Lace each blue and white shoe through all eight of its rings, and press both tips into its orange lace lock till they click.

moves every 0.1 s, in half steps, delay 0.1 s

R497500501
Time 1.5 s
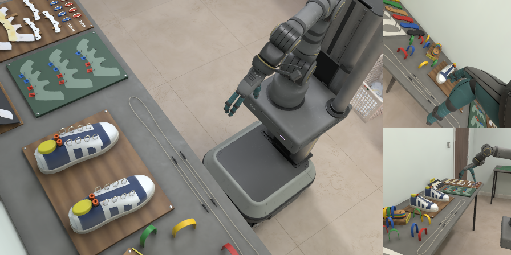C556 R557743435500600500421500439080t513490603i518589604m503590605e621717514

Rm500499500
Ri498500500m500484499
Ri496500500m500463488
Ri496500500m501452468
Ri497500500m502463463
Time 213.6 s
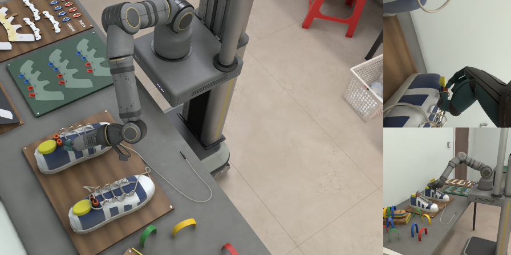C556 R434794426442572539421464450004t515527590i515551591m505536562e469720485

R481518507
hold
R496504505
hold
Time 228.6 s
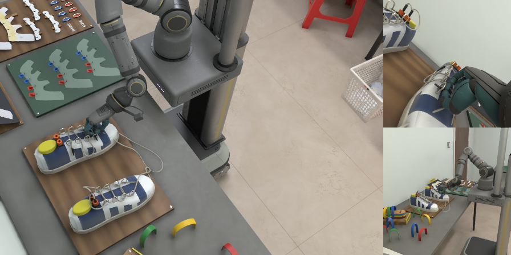C556 R447804442472593476419464455000t515531590i516545591m506537554e456712514

Rt500499500i500502500
Rt500498500i500502500
Rt500495500i499506500m500500502
Rt500497500m500499505
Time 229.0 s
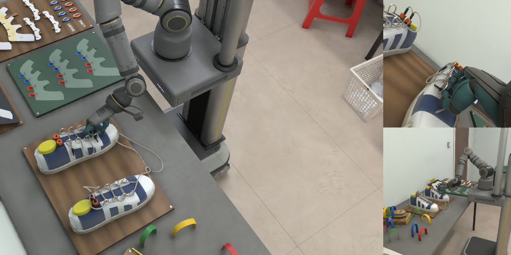C556 R448805442474593473419464454000t514530590i516546592m506537554e456713514

Rm500499506
R499496502
R502484505503500504500m499500504
R507470510510502507500
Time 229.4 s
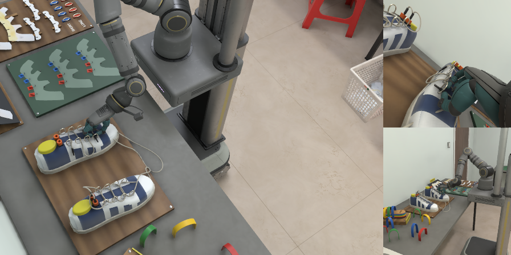C556 R448805442474593473419464454004t514527590i515551592m506536560e456712515

R513462506534506522500
R519464498558512536500e546482426
R523478480572520545500e542516387
R523494469572526545500e537550369
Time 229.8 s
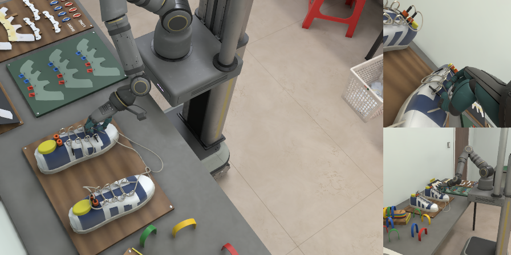C556 R449800443463592489421463451004t514527590i515552592m505536562e461708510

R519516465565528540500e535574369
R513528467555524534500e535582384
R506526478535516523500
hold
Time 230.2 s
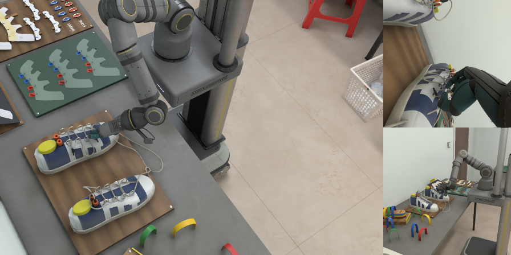C556 R452800439443577530423464448004t514527590i515552592m505536562e467718489

hold
hold
hold
hold
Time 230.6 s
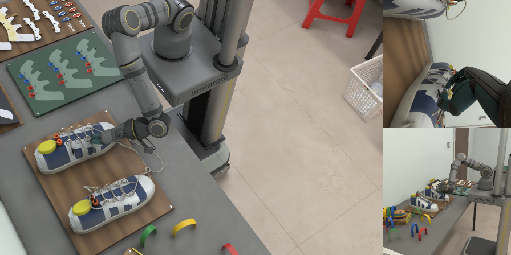C556 R452802438440571538423463448004t514527590i515552592m505536562e469722484

hold
R495510502
R489518504498502499500
R486522507
R488518507
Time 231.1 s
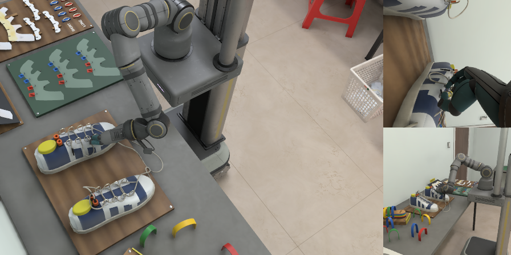C556 R451804438441571537423463448004t514527590i515552592m505536562e469723484

R490510507
hold
hold
Rt500502500i500497500
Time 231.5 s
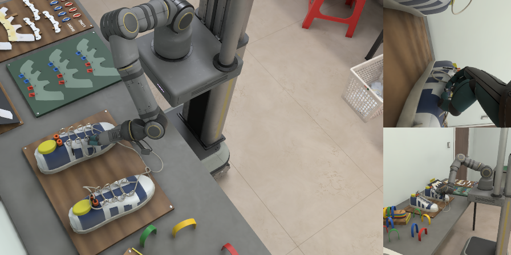C556 R450806439441571537423463449004t514527590i515552592m505536562e468724484

Rt500505500i500495500
hold
Ri501495500
Rt500502501i501495500
Rt500502500i501495499
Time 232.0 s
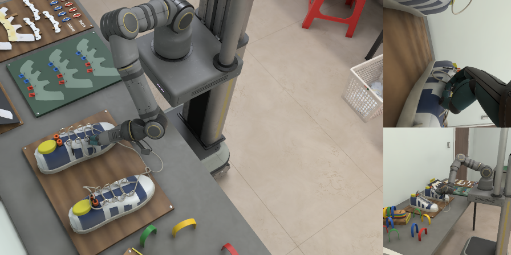C556 R450806439441572537423463449000t514531590i515547592m505536562e468724484

Rt500498500i500499499
Rt500502498i500496498
Rt501505497i501494497m500500498
Rt501508496i501493496m500500497
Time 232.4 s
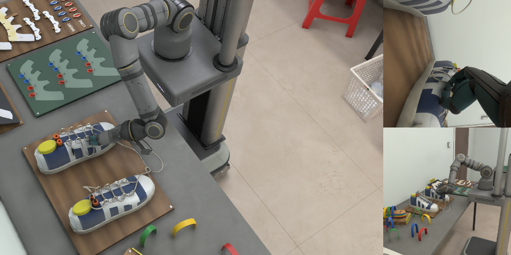C556 R450806439441572537423463449000t514531590i516545592m505536562e468724484

R500500500t501507497
R503504495502500501500m500500497
R508508488
R509512486504502502500m500500497
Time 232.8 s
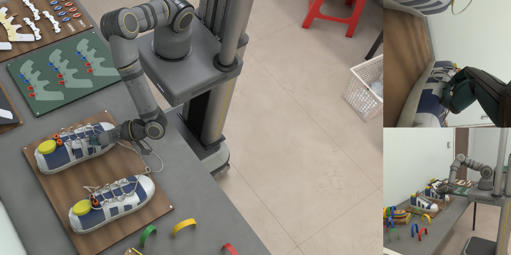C556 R450806438441571537423463448000t514533590i516543591m505536559e468724483

R509516486504502502500
R505518489504500502500
R504520491504500502500t501505498i501495497m500500498
Rt500501499i500498499m501500500
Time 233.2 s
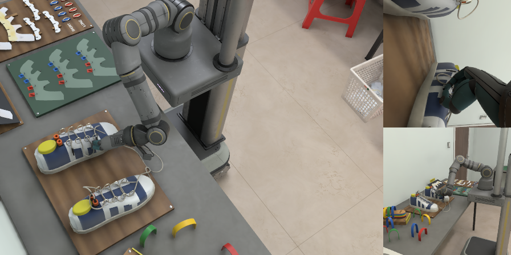C556 R452809436440570540423463448000t514533590i516543591m505536556e470728480

Rt500499500i500501500m500500501
Rt500498500i500502500
Rt500498500
Rt500497500i499503500
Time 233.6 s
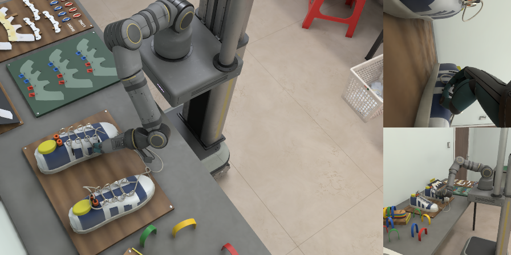C556 R452810435440569540423463448000t514532590i516544591m505536556e471730479

Rt500494500i499506500m500500501
Rt500494500i499506500m500500502
Rt500495501
Rt500498501m500500502
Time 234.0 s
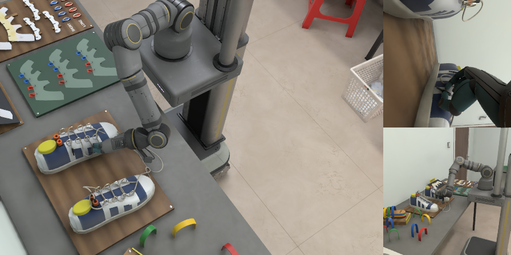C556 R452810435440569540423463448003t514527589i515549591m505536557e471730479

Rm500500502
R505490498t500499501m500500502
R511480496m500500502
R507470503m500500502
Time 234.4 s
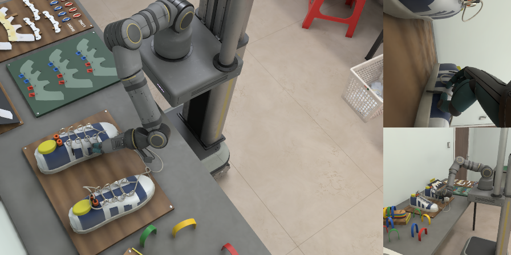C556 R452810435440569540423463448006t514525590i515552591m505536560e471729479

R498468514t500502500m500500502
R492476516
hold
hold
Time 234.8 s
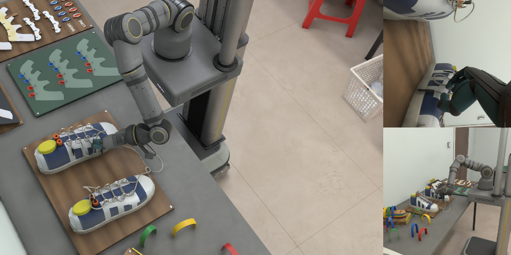C556 R453805436440569540423463448005t514526591i515552591m505536562e471725481

hold
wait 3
R503510493513498486500
R507522486528496473500
R511532481535496468500
